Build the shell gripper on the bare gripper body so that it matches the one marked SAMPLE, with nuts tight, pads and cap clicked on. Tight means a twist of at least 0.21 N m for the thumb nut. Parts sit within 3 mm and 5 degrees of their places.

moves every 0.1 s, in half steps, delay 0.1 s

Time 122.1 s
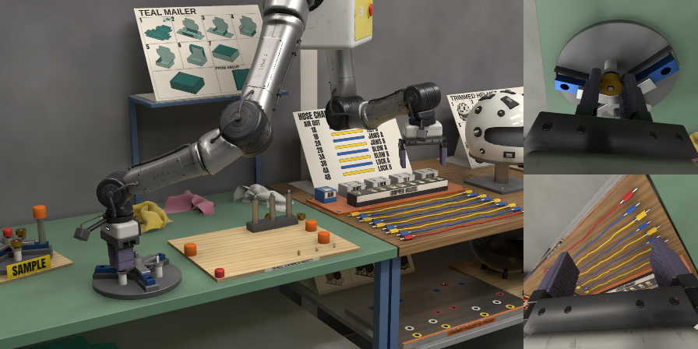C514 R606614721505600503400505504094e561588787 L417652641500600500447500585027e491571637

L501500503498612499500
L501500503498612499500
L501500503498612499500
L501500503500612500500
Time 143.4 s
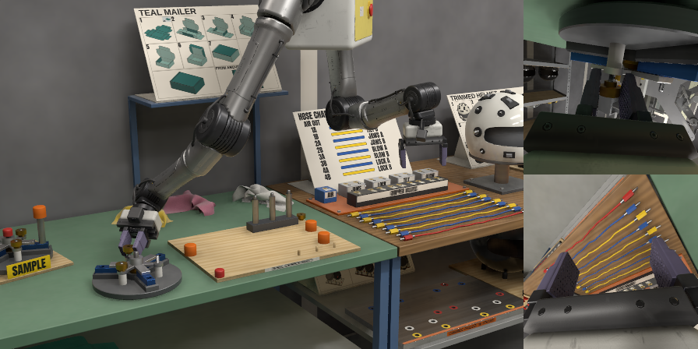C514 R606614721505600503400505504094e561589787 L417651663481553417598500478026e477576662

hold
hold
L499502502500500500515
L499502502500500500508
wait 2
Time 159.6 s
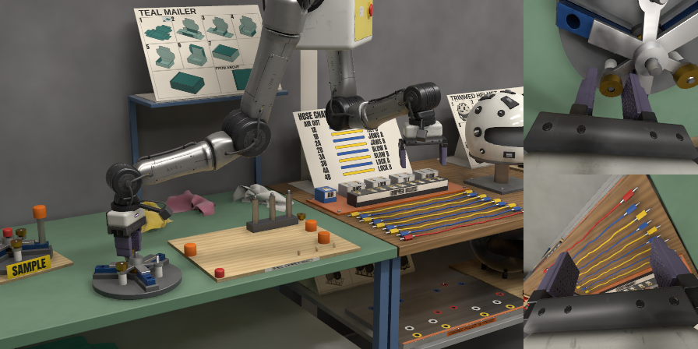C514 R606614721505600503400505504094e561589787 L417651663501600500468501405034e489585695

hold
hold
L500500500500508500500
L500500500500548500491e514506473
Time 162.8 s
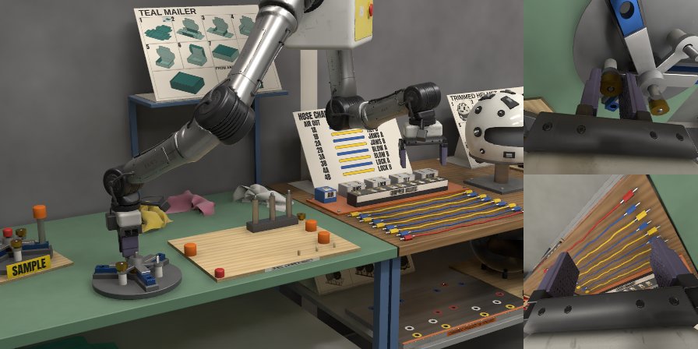C514 R606614721505600503400505504094e561589787 L417652663500600500529500404026e480563633

L500498500501606498514
L500498500500568500508
L500496500500526500500
hold
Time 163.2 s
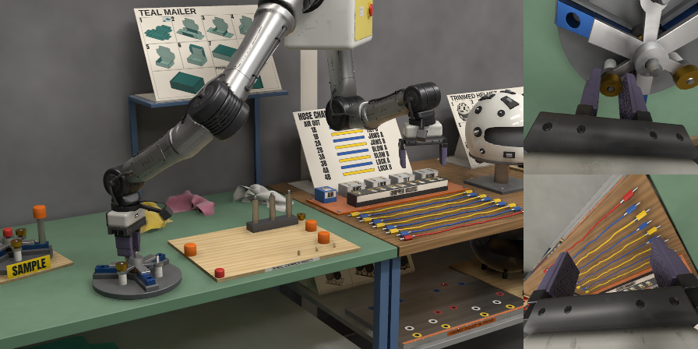C514 R606614721505600503400505504094e561589787 L417652663500600500468500405026e477560632

L500498500
hold
hold
hold
L500500500500454500500
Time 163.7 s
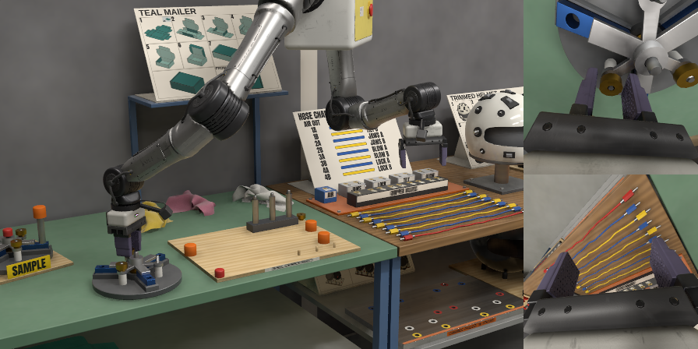C514 R606614721505600503400505504094e561589787 L417651663500600500468500405034e477560632

L500500500500406500500
L502500501500386500500
L502500501500386500500
L500500500500386500500
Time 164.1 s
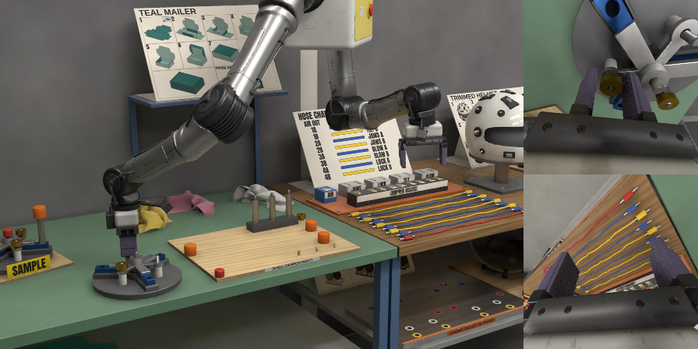C514 R606614721505600503400505504094e561589787 L417651663500600500531500405034e480562633

L500500500500386500500
L500500500498386499500e524526522
L500500500498386499500
L502502501498386499500
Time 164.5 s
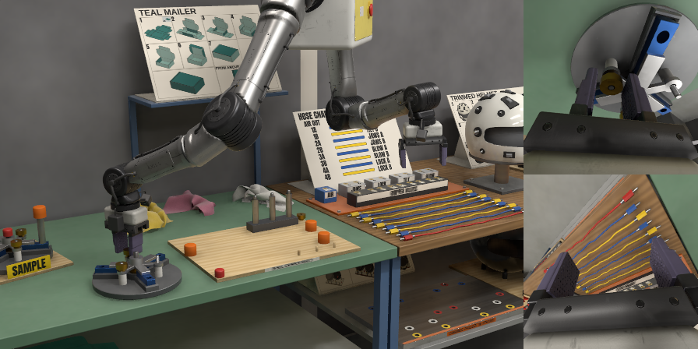C514 R606614721505600503400505504094e561589787 L417651663501600500592499460034e484567636

L500500500500386500500
L500500500499386502500
L500500500497388501500
L500502500498386499500
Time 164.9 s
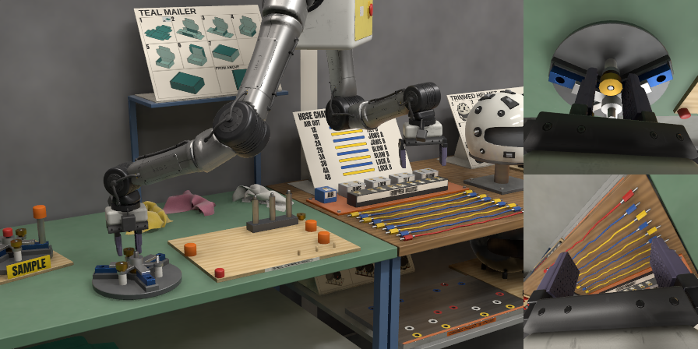C514 R606614721505600503400505504094e561588787 L417651663500600500591500541034e489572641

L500500500500386500500
L500500500500386500500e519530545
L500500500500386500500
L501502503500386500500
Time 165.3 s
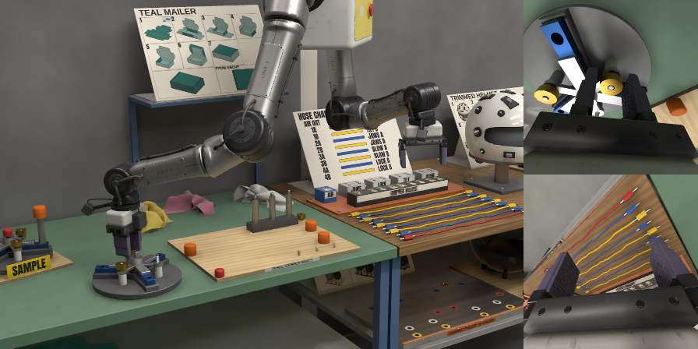C514 R606614721505600503400505504094e561589787 L417651663501600501531499595034e493578649

L500500500498386499500
L500500500498386499500
L500500500498386499500
L500500500497386501500
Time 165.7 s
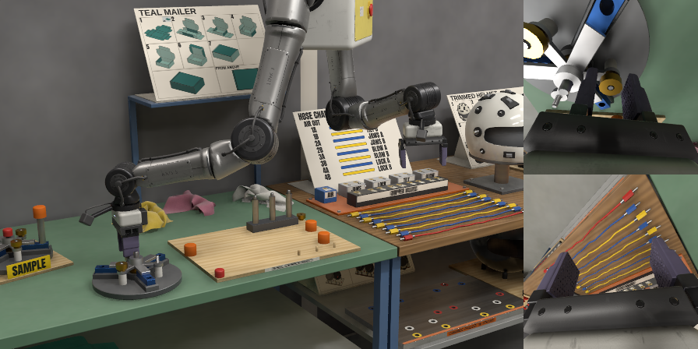C514 R606614721505600503400505504094e561589787 L417651663501600501450500587034e495583659

L500500500497386501500
L497500501500386500500
L497500501500386500500
L500500500498386499500
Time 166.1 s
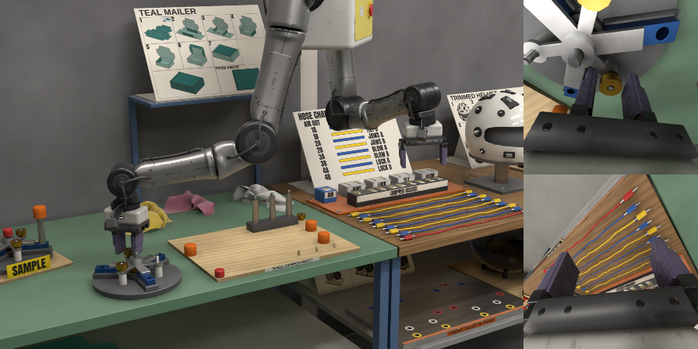C514 R606614721505600503400505504094e561589787 L417651663501600501402500520034e496586672

L502500501498386499500
L500500500497388501500
L497500501497388501500
L499500502498386499500
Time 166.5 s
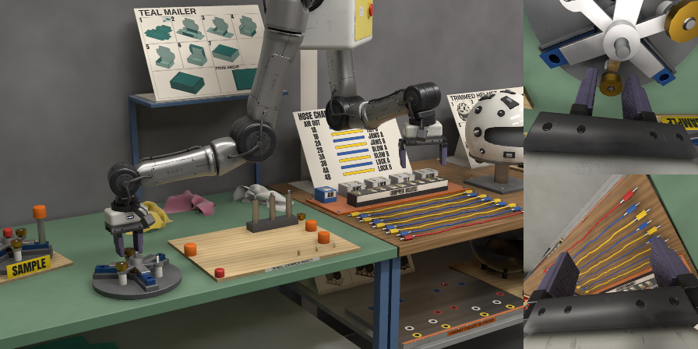C514 R606614721505600503400505504094e561589787 L417651663501600500419501441034e493586685

L500500500500394500500
L500500500500432500500e490494524
hold
hold
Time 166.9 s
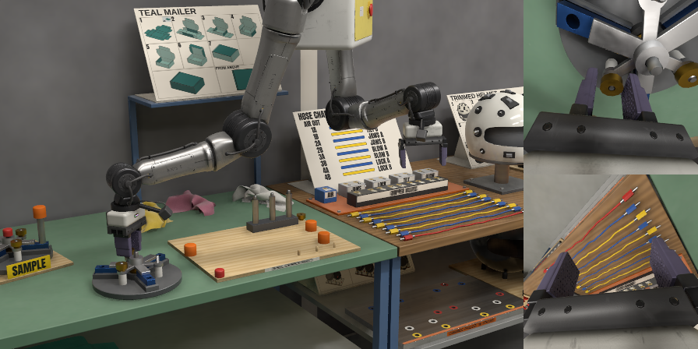C514 R606614721505600503400505504094e561589787 L417651663501600501468501405034e490585694

L500500500497500501485
hold
L500500500500502500500
hold
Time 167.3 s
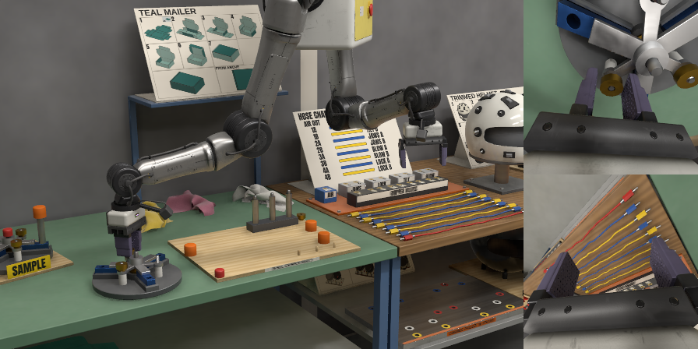C514 R606614721505600503400505504094e561588787 L417652663500600500468500405034e490585694

hold
hold
L499500502500506500500
L499500502500546500491
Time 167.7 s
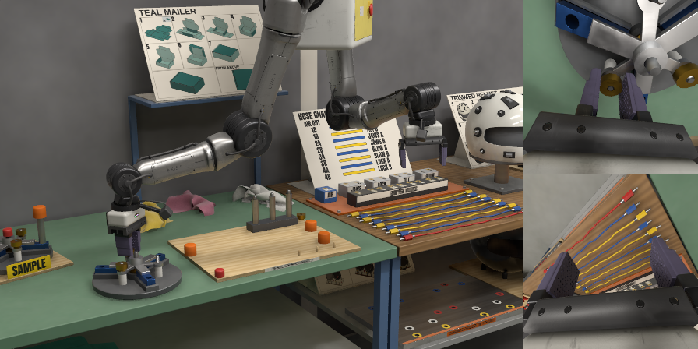C514 R606614721505600503400505504094e561588787 L417651663501600500467500406026e490585694

L500500500500588500500
L500498500500610500500
L499498502502614501500
L499498502502614501500
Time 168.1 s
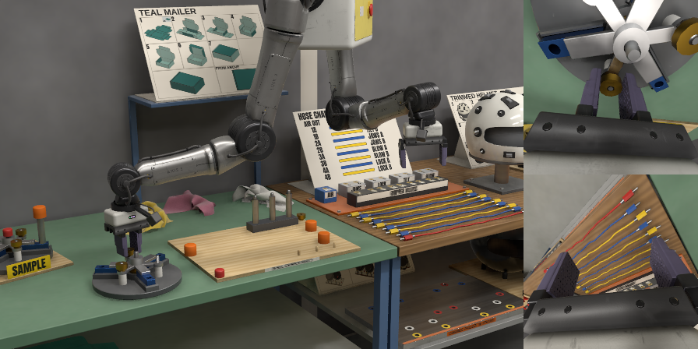C514 R606614721505600503400505504094e561589787 L417651663500600500418500443026e493586687

L499498502500614500500
L499498502500614500500e512496435
L499498502501614498500
L499498502501616498500
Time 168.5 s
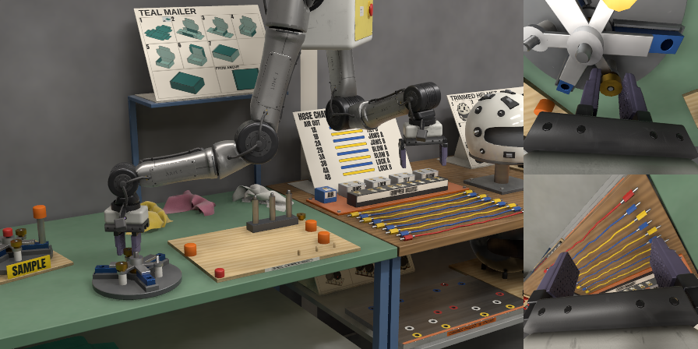C514 R606614721505600503400505504094e561588787 L417652663500600500403500523026e496586675

L499498502501614498500
L499498502500614500500
L499498502500614500500
L501498503500614500500
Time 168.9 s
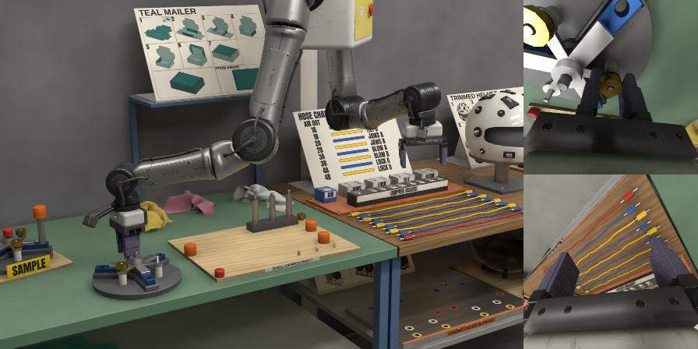C514 R606614721505600503400505504094e561588787 L417652663500600500452500588026e496583662

L502498501500614500500
L502498501501614498500
L500498500501614498500
L500498500501614498500
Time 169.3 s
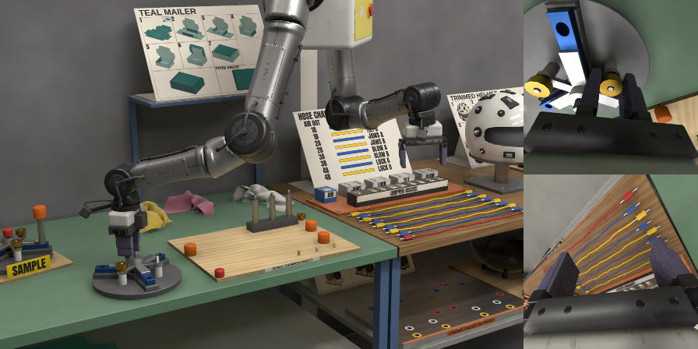C514 R606614721505600503400505504094e561588787 L417652663500600500533500594026e494579651

L500498500500614500500
L500498500500614500500
L500498500501614498500
L500498500501614498500
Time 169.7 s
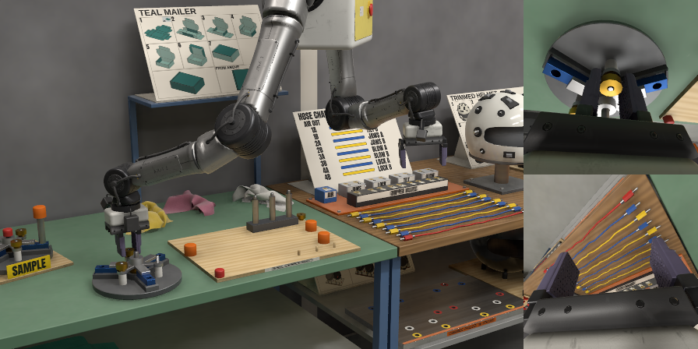C514 R606614721505600503400505504094e561588787 L417652663500600500592500538026e489573643

L500498500500614500500
L500498500500614500500
L500498500501612498500
L500498500501614498500
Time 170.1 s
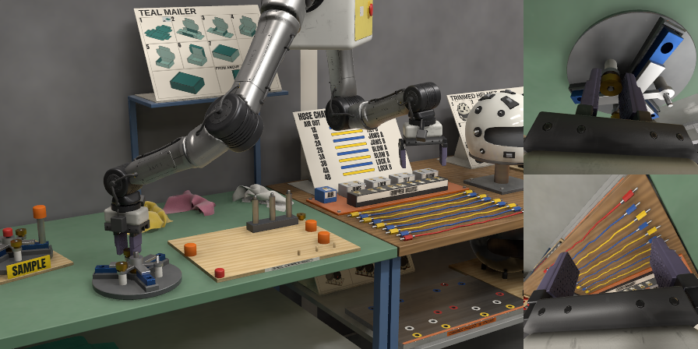C514 R606614721505600503400505504094e561588787 L417652663500600500590500457026e485568637

L500498500500614500500
L500498500500614500500
L499498502500614500500e484482488
L499496502500614500500
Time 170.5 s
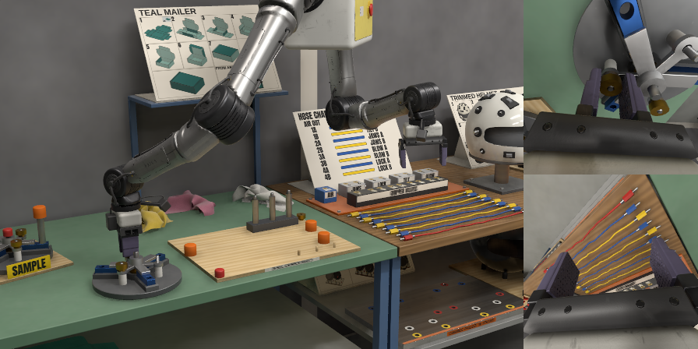C514 R606614721505600503400505504094e561588787 L417652663500600500529500404026e480563633

L499496502500606500515
L499496502501568498508
L499496502501526498500
hold
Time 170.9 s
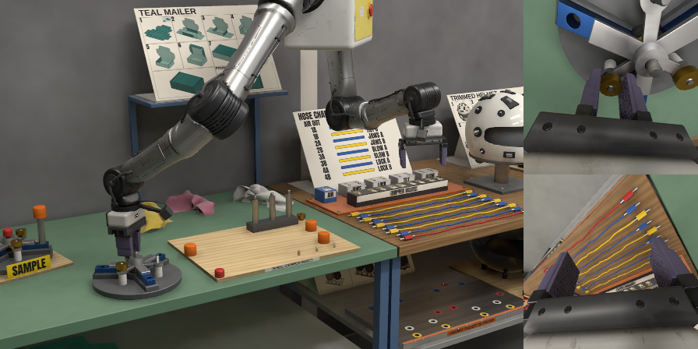C514 R606614721505600503400505504094e561589787 L417652663501600500469500405026e477560632

hold
L501500498500500500500
hold
hold
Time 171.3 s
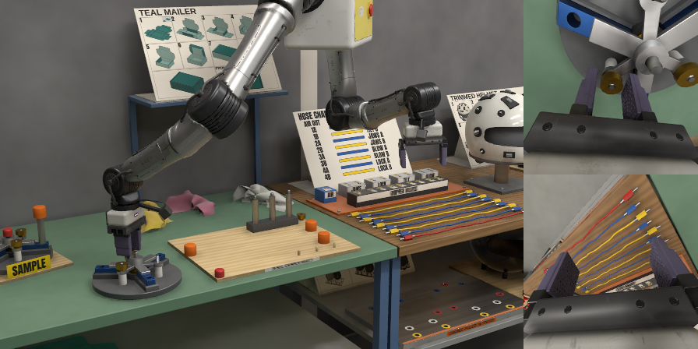C514 R606614721505600503400505504094e561589787 L417651663501600500468500405034e477559631

hold
L500500500500454500500
L500500500500408500500
L500502500500388500500
L500502500500388500500
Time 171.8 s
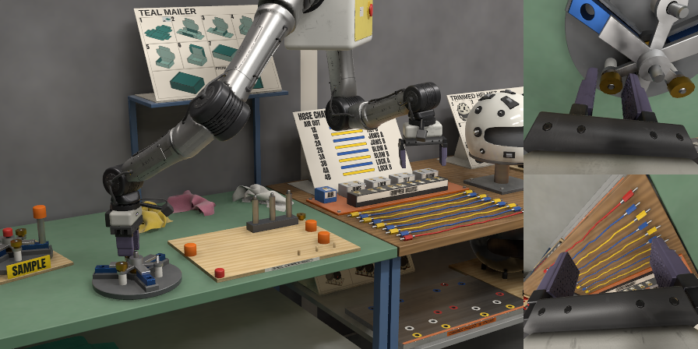C514 R606614721505600503400505504094e561589787 L417651663501600500500500400034e478561632

L500500500498388499500e523524516
L502500501498388499500
L500500500497388501500
L500500500499388502500
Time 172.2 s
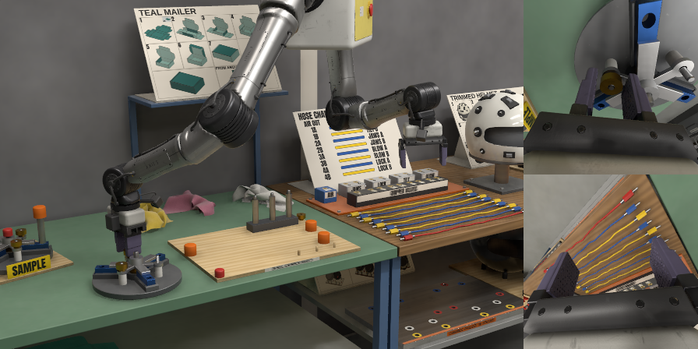C514 R606614721505600503400505504094e561589787 L417651663501600500573500432034e483565635

L500500500500388500500
L500500500500388500500
L500500500498388499500
L500500500498388499500e524530534
